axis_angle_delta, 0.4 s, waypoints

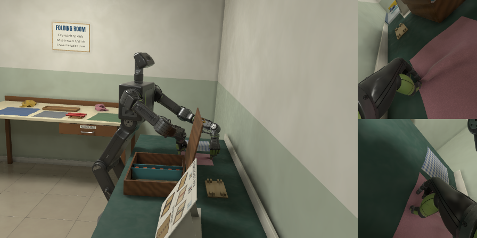R 343 30 15, 11 1 -99, -15 99 -1, 23, tips 15 21 125, 14 75 125, 7 44 74, -10 40 66, -22 39 60. L 568 57 13, -1 -1 -100, -15 99 -1, 0, tips 13 -38 122, 17 -51 123, 7 -45 63, -10 -43 56, -22 -41 51. Base. Camera 758 -2047 777, -20 95 -23, 97 22 6

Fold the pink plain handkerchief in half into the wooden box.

right position: 0.5 -0.1 0.4; rotation: 0.95 0.32 -0.07 0.2; gripper: 2.4; thumb: 0.0 -0.1 -0.1; index: 0.1 -0.1 0.0; ring: 0.0 0.0 0.0; little: 0.0 0.0 0.0
left position: 0.1 0.1 -0.2; rotation: 0.97 -0.26 -0.03 0.1; thumb: 0.4 -1.4 -0.4; index: 0.2 1.3 -0.5; middle: 0.0 0.1 0.1; ring: 0.0 0.0 0.0; little: 0.1 0.1 0.1
base: 0.0 0.0 0.0
